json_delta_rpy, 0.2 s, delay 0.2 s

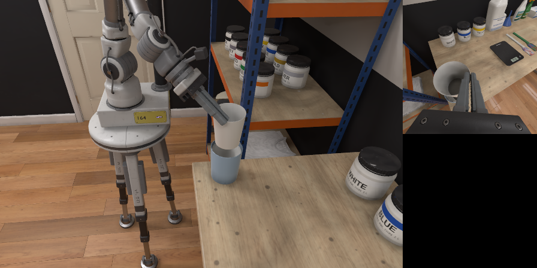R 421 310 261, 36 66 -66, 85 -53 -7, 4. Camera 975 189 651, -78 9 -61, 11 99 2

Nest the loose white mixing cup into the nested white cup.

{"arm": {"position": {"x": -0.7, "y": -0.2, "z": 0.0}, "rotation": {"roll": 0.0, "pitch": 0.3, "yaw": 0.2}, "grip": 0.01}}
